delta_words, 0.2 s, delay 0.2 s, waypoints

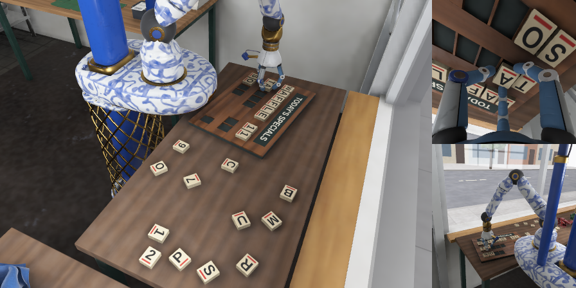R 201 742 1110, 0 99 -11, 59 9 80, 41, tips 0 -26 145, 27 12 146, -27 12 146. Base. Camera 777, 0 69 72, 100 0 0

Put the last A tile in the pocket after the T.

R down 2 away 5 tipaway 1 close 14t500500500i495500499m506500498 B500500500
